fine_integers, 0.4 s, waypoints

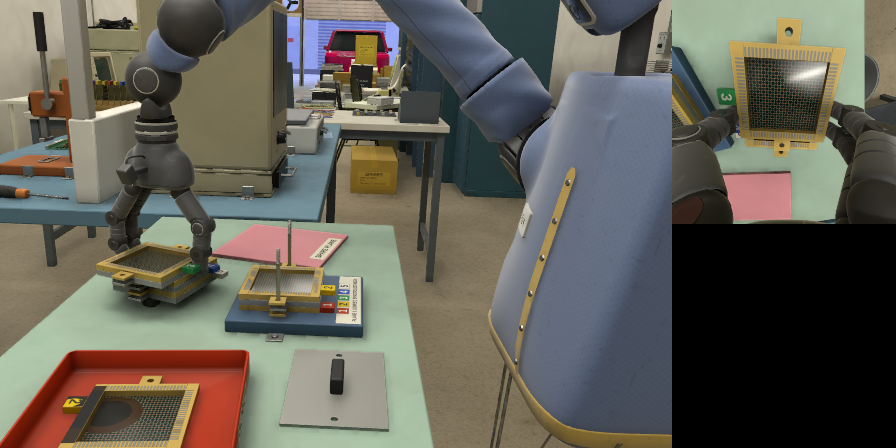R 712 -31 62, 0 0 -100, 93 -37 0, 107, tips 0 -66 177, 15 63 178, -15 63 178. Base. Camera 455 829 379, -1 -96 -29, -100 0 3
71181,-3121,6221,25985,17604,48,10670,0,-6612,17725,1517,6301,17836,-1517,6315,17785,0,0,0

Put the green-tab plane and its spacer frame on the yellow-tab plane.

71211,-3111,6776,25982,17601,48,9170,0,-3709,17510,1517,3961,17717,-1517,3778,17676,3,8,0
